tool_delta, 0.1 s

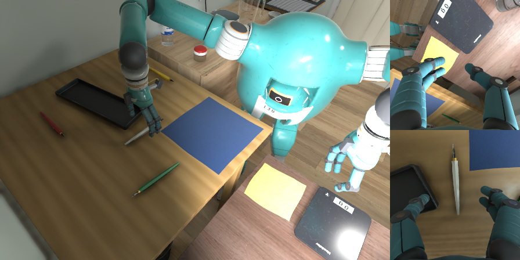R -134 574 561, 1 100 -1, 72 -1 -69, 98, tips 0 -59 145, 12 56 146, -12 56 146. L 379 504 331, 0 100 1, -11 1 -99, 37, tips 0 28 146, 12 -26 147, -12 -26 147. Base. Camera 622, 4 73 68, 100 -6 0

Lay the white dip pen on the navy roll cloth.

R500500503500500500484t500506500i500488499m500488499 L500500500500500500499t500499499i500500500m500500500 B500500500
